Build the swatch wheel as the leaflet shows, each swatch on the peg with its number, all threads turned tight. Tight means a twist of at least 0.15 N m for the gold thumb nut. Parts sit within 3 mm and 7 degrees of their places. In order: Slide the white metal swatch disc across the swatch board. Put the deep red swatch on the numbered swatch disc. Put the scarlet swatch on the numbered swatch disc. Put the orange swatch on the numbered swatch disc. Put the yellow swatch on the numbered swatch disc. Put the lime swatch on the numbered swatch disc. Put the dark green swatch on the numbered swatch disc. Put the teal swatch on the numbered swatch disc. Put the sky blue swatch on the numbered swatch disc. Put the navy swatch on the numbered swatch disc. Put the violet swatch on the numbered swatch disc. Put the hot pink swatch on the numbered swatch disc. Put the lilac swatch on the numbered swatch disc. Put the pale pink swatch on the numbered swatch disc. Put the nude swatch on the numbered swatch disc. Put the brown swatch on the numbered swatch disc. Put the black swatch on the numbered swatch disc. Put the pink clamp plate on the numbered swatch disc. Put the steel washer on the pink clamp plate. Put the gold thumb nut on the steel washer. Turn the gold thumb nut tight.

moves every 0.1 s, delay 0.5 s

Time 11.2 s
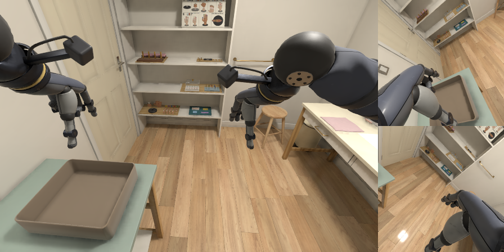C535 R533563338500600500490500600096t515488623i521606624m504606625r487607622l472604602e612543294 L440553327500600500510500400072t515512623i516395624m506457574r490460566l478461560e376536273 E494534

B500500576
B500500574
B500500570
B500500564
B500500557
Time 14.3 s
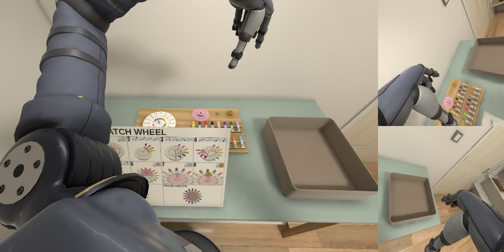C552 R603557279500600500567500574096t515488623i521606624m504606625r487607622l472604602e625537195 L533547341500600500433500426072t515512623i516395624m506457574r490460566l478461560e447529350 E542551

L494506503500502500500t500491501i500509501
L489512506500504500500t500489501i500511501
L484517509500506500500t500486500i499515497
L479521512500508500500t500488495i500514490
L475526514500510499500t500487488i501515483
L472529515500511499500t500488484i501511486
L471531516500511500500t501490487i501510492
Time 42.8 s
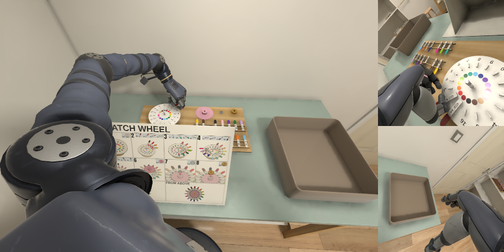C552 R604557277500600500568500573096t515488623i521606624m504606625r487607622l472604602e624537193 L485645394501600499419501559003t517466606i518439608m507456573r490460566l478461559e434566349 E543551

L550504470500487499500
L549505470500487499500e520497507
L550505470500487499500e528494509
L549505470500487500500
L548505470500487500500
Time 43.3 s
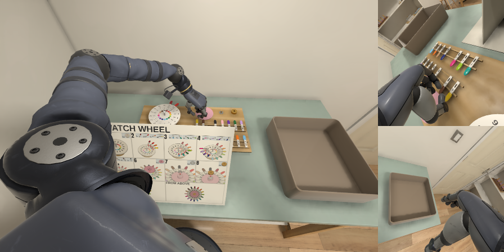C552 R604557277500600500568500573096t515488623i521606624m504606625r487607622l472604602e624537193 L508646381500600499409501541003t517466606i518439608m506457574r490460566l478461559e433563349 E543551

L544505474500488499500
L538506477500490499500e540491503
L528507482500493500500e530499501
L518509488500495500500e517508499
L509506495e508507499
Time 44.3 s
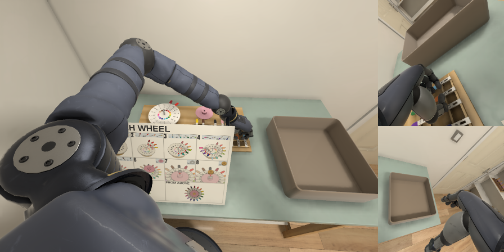C552 R604557277500600500568500573096t515488623i521606624m504606625r487607622l472604602e624537193 L554653352501600500400501501003t517466606i518439608m506457574r490460566l478461559e464559355 E543551

L499511501
L499510501
L500507501
L500504500
hold
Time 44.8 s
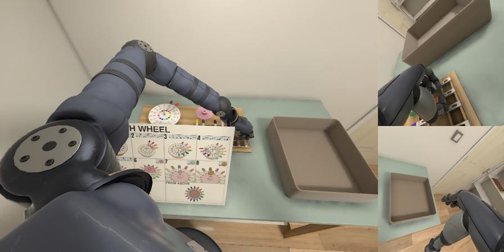C552 R604557277500600500568500573096t515488623i521606624m504606625r487607622l472604602e624537193 L554654352502600500400502500003t517466606i518439608m506457574r490460566l478461559e465560354 E543551

hold
hold
Lt500496500i501505500
hold
Li501506500
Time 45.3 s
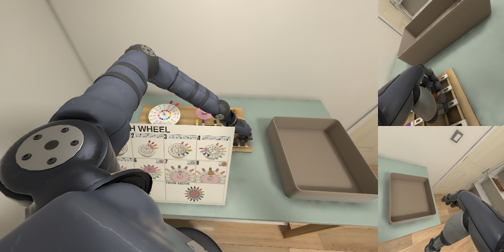C552 R604557277500600500568500573096t515488623i521606624m504606625r487607622l472604602e624537193 L554658352502600500400502500003t517466606i518439608m506457574r490460566l478461559e466562354 E543551

Lt500498500i500506499
Lt500502500i500501499
Lt500501499i500502498m500500499r500500499l501500499
Lm500500498r500500498l501500498
Lt500499499i500503499m500500497r500500497
Li500502500l500500498
L500499500
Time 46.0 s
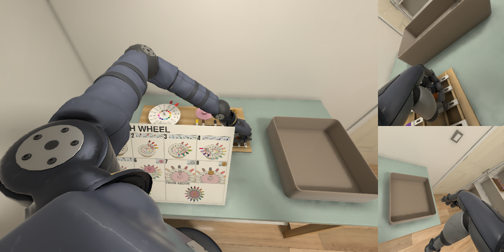C552 R604557277500600500568500573096t515488623i521606624m504606625r487607622l472604602e624537193 L554658352502600500400502500000t517463607i519443609m506457574r490460566l478461559e466562354 E543551

L500496500m500500499
L500490500r500499499e491502500
L498488501
L494490503500502500500
L491491505500504500500
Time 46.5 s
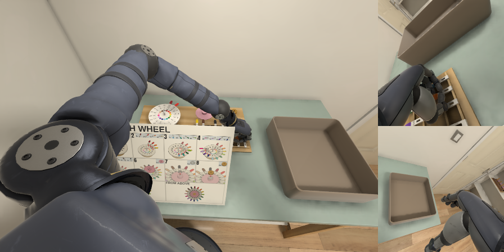C552 R604557277500600500568500573096t515488623i521606624m504606625r487607622l472604602e624537193 L554658352502600500400502500000t517465606i519445608m506457572r490460564l479461558e466562354 E543551

L488492507500505500500
L485493508500507500500
L481494510500508500500
L477494513500509500500
L474493514500511500500
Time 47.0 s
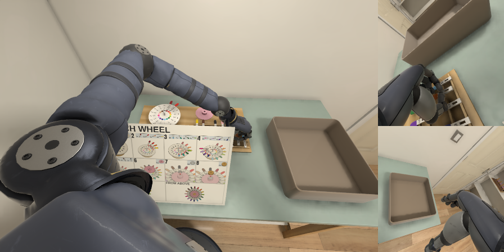C552 R604557277500600500568500573096t515488623i521606624m504606625r487607622l472604602e624537193 L553654353502600500400502501000t517465606i519445608m506457570r490459562l479461557e462562354 E543551

L469493517500514500500
L463493521500516500500
L457494525500518500500e478501495
L452494527500521501500
L450494529500522501500
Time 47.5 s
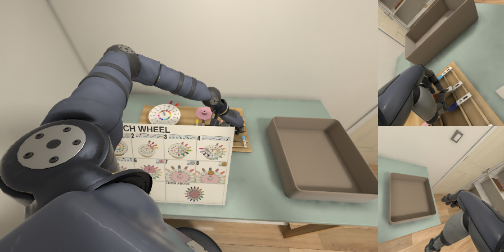C552 R604557277500600500568500573096t515488623i521606624m504606625r487607622l472604602e624537193 L544650358502600500401502515000t517465606i519445608m506457570r490459562l479461557e451563354 E543551

L449495529500522501500
L449496529500522501500
L450497528500522501500e506500502
L454499526500520501500e511500503
L461500523500518501500e515502503
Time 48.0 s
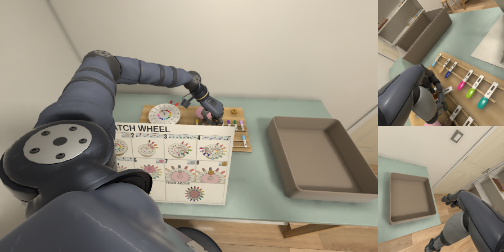C552 R604557277500600500568500573096t515488623i521606624m504606625r487607622l472604602e624537193 L525646369502600500409502541000t517465606i519445608m506457570r490459562l479461557e439565351 E543551

L469503517501514502500
L480506511501509502500
L489506506500505502500
L496503503
L499501501
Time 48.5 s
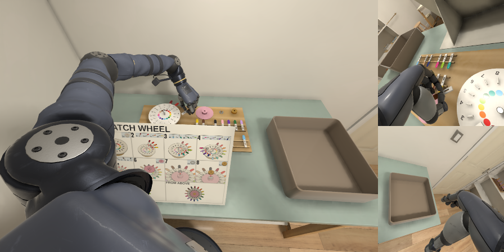C552 R604557277500600500568500573096t515488623i521606624m504606625r487607622l472604602e624537193 L495643386502600499436502577000t517465606i519445608m506457570r490459562l479461557e438566351 E543551

hold
hold
L500501501501500500500
L500503502501499500500
L500503501
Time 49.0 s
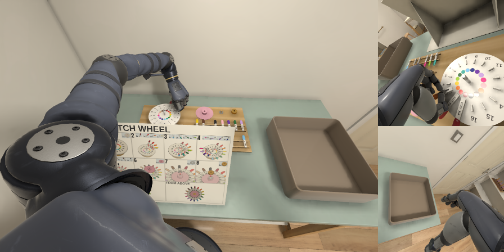C552 R604557277500600500568500573096t515488623i521606624m504606625r487607622l472604602e624537193 L485645392501600499448502586000t517465606i519445608m506457570r490459562l479461557e444568351 E543551

L500502500
L500502499
L501502499
L501501499
L501501499
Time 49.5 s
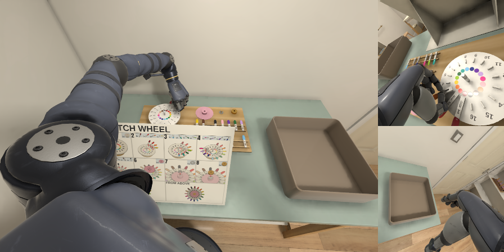C552 R604557277500600500568500573096t515488623i521606624m504606625r487607622l472604602e624537193 L485646392500600500448501585000t517465606i519445608m506457570r490459562l479461557e444568351 E543551

hold
L499501500
L499501501
hold
L500500500
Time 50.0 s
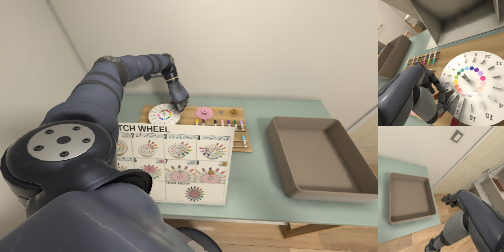C552 R604557277500600500568500573096t515488623i521606624m504606625r487607622l472604602e624537193 L485647392500600500448501585000t517465606i519445608m506457570r490459562l479461557e444569351 E543551

L499500499
L499501499
L499501499
L499501499
L499500499
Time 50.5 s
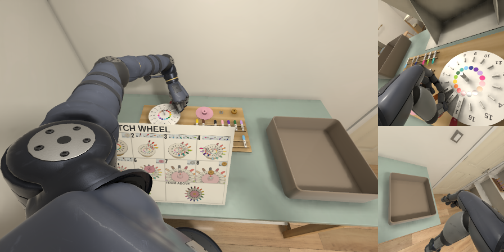C552 R604557277500600500568500573096t515488623i521606624m504606625r487607622l472604602e624537193 L485648392500600499448501585000t517465606i519445608m506457570r490459562l479461557e444569351 E543551

hold
hold
hold
Lt500499500i500501500
Lt500501500i500499500
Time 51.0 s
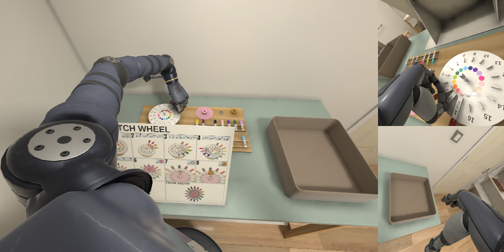C552 R604557277500600500568500573096t515488623i521606624m504606625r487607622l472604602e624537193 L484648392500600500448500585000t517465606i519445608m506457570r490459562l479461557e444569351 E543551

Lt500503500i500498500
Lt500504501i499496500
Lt500502500i499495500m500500501r500500501l500500501
Lt500499500m500500502r500500502l500500502
hold
